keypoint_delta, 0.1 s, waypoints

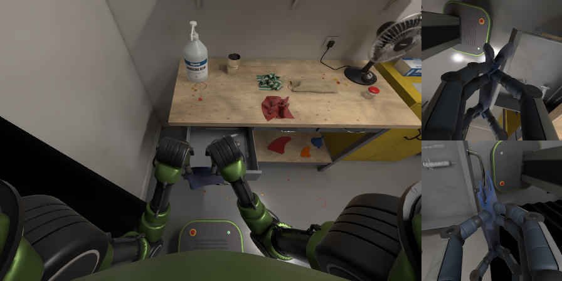R 17 626 253, -8 99 -12, 1 -12 -99, 1, tips 0 -9 144, 12 10 145, -12 8 147. L -93 627 253, 8 99 -11, -11 12 99, 0, tips 0 8 144, 12 -9 145, -12 -8 147. Base. Head 0 58. Camera 1645, 0 85 53, 100 0 0

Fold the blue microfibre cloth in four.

R501526500499499492499500501t500528482i500479490m500474486 L500526501500500495500499495t500471481i500522488m500527485 B501500500 E498500
